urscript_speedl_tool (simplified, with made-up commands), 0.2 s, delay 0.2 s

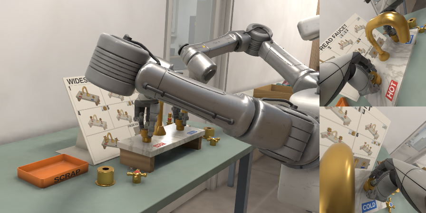R 95 317 1278, -1 100 -2, -35 1 94, 35, tips 14 25 134, 26 76 136, 7 77 136, -11 43 70. L -22 318 1113, -1 100 -2, 34 -1 -94, 34, tips 14 -25 134, 27 -74 136, 7 -77 135, -10 -43 70. Base. Camera 428, 1 21 98, 100 -5 0

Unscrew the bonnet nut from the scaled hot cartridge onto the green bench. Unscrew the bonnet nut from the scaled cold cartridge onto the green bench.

right: speedl(in_tool([-0.003, 0.002, -0.002, -0.03, 0.00, -1.03]), a=5)
right: rq_move(212)
right: set_thumb([0.005, 0.060, -0.005])
right: set_index([-0.005, -0.032, -0.009])
right: set_middle([0.000, -0.004, -0.008])
right: set_ring([0.000, 0.000, -0.011])
left: speedl(in_tool([0.009, 0.004, 0.006, -0.02, 0.00, -1.05]), a=5)
left: rq_move(212)
left: set_thumb([0.002, -0.061, -0.013])
left: set_index([-0.007, 0.034, -0.006])
left: set_middle([-0.004, 0.031, -0.005])
left: set_ring([0.000, 0.000, -0.016])
set_base([0.000, 0.000, 0.00])
